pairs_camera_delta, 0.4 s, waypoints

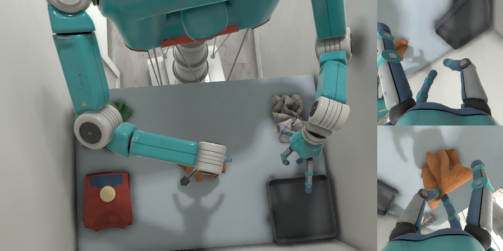R 51 106 946, 0 13 99, 1 -99 13, 0, tips 0 -6 123, 76 0 122, 0 8 125, -75 0 122. L 301 103 877, -11 61 79, 98 -6 19, 22, tips 0 17 123, 96 0 109, 0 -18 123, -96 0 109. Base. Camera 1932, 0 -13 -99

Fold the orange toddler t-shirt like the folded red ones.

R: position x=+2 y=+0 z=+0 rotation rx=+0.0 ry=-0.1 rz=+0.0 grip=-1 thumb thumb_x=+0 thumb_y=+33 thumb_z=-31 index index_x=+0 index_y=+0 index_z=+0 middle middle_x=+0 middle_y=-44 middle_z=-53 ring ring_x=+0 ring_y=+0 ring_z=+0 | L: position x=+2 y=+1 z=+0 rotation rx=+0.0 ry=-0.1 rz=+0.0 index index_x=-1 index_y=+0 index_z=+1 middle middle_x=+0 middle_y=+0 middle_z=+0 ring ring_x=+0 ring_y=+0 ring_z=+0 | base forward=+0 left=+0 turn_left=+0.0
